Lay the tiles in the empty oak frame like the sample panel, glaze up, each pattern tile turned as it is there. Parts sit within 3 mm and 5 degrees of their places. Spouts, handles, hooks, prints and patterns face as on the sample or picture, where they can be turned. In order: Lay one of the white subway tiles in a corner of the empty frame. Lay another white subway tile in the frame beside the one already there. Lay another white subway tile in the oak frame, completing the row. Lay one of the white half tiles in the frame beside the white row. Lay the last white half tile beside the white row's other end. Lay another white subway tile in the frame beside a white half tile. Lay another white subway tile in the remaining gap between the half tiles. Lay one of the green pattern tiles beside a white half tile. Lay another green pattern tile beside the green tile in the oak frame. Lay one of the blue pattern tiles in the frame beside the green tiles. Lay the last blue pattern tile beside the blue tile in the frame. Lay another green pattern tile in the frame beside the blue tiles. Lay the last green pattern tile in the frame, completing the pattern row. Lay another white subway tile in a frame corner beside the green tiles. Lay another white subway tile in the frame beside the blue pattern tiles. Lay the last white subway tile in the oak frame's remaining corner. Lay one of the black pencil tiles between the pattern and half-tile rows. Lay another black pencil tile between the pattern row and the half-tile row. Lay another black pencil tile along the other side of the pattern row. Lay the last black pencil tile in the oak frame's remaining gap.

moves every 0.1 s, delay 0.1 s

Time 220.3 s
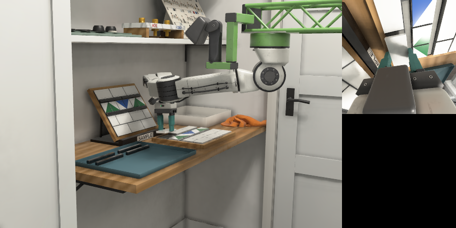C509 R497598732504600491585492447048e501540654

hold
hold
R500504499e500500500
R500509499e500501500
R500510500
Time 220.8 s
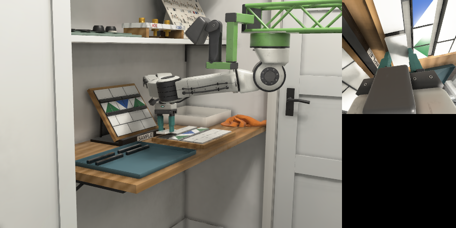C509 R497599732504600491585492447048e501541654

R500507501
R500503502
R500501504
R500501503502500501500
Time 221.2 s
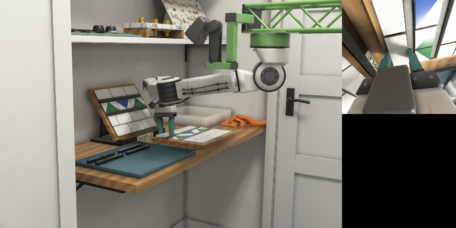C509 R497602732504600491585492447048e501542655

R500503502505499503500
R499504501507499503500
R499504500506500503500
R499502500504500502500
